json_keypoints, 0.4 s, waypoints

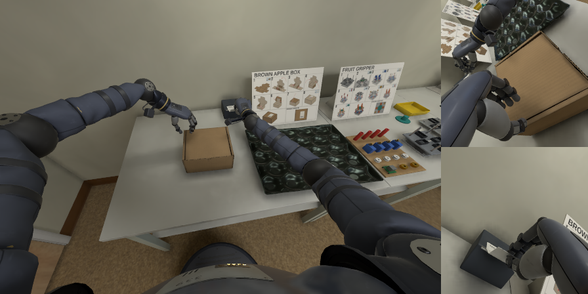R 799 -177 117, 67 3 -74, 74 4 67, 0, tips 15 40 124, 20 51 125, 4 53 125, -12 47 120, -28 49 110. L 620 90 151, 0 0 -100, -4 100 0, 29, tips 15 -25 125, 21 -69 125, 4 -68 125, -13 -69 121, -27 -72 109. Camera 125 -10 609, 64 -7 -77, -12 -99 0
{"right": {"points": [718.3, -180.6, 205.8, 791.1, -177.2, 109.9, 805.9, -176.4, 123.3], "thumb": [15.1, 40.2, 123.6], "index": [20.5, 51.2, 125.4], "middle": [3.9, 52.5, 124.9], "ring": [-11.7, 47.4, 120.0], "little": [-28.0, 49.1, 109.6]}, "left": {"points": [620.6, 90.2, 271.0, 619.4, 115.0, 151.1, 621.5, 65.9, 151.0], "thumb": [15.2, -24.7, 124.5], "index": [20.9, -69.0, 125.3], "middle": [4.0, -68.5, 124.9], "ring": [-12.6, -69.3, 121.4], "little": [-27.1, -72.0, 109.3]}}

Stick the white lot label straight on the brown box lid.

{"right": {"points": [681.4, -177.9, 275.0, 754.4, -174.5, 179.4, 769.2, -173.6, 192.8], "thumb": [16.2, 54.1, 118.6], "index": [20.2, 41.8, 121.5], "middle": [4.4, 47.9, 123.1], "ring": [-12.4, 48.5, 121.1], "little": [-27.9, 48.5, 109.5]}, "left": {"points": [621.7, 90.8, 270.1, 620.3, 115.7, 150.2, 622.4, 66.4, 150.1], "thumb": [15.3, -24.4, 124.6], "middle": [4.0, -68.4, 125.0], "ring": [-12.6, -69.2, 121.4], "little": [-27.1, -71.8, 109.3]}}
